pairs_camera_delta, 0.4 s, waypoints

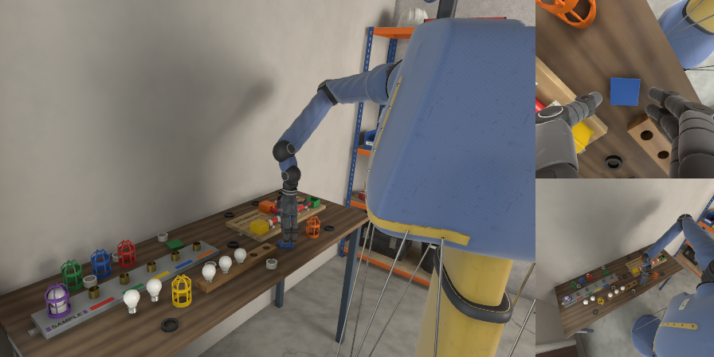R 77 233 1484, -5 94 33, 16 33 -93, 74, tips 0 -49 177, 15 47 178, -15 47 178. Base. Camera 744, 5 -95 -32

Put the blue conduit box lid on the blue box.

position x=+0 y=+31 z=+11 rotation rx=-0.1 ry=+0.0 rz=+0.0 grip=+1 thumb thumb_x=+0 thumb_y=-1 thumb_z=+0 index index_x=+0 index_y=+0 index_z=+0 | base forward=+0 left=+0 turn_left=+0.0
